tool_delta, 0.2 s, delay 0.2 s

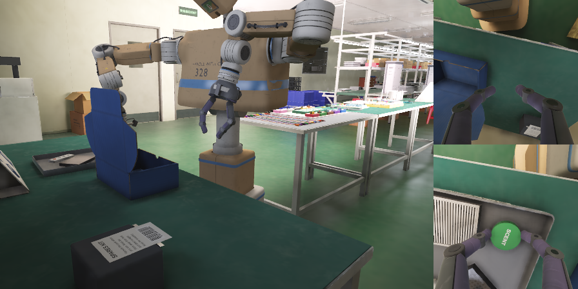R -398 339 1247, 0 100 0, 75 0 -66, 49, tips 0 -33 146, 0 33 146. L -11 166 882, -28 96 -10, 81 17 -56, 34, tips 0 25 146, 0 -25 147. Base. Camera 1159, 0 23 97, 100 -1 0

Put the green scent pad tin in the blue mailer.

R499500470500500500483t500515497i500479495 L500500500i500500500 B500500500
